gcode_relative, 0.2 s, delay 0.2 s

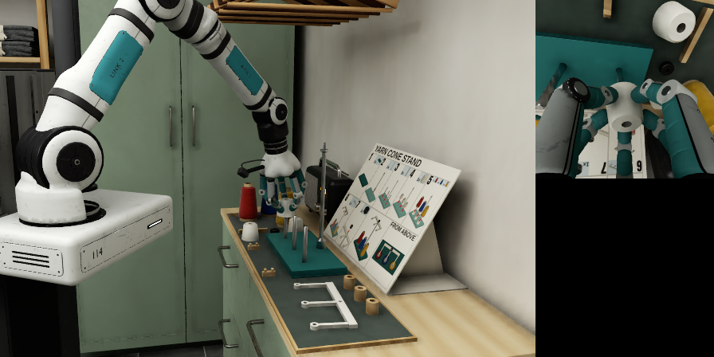R 316 539 120, 12 22 -97, 24 94 24, 35, tips 0 -26 145, 24 -8 146, 15 20 145, -15 21 145, -24 -8 145. Base. Camera 691 -740 463, -31 93 -20, 95 32 1

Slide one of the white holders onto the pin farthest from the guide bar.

G91 G1 X-0.4 Y0.3 Z-22.5 A0.0 B0.0 C0.0 S20.4
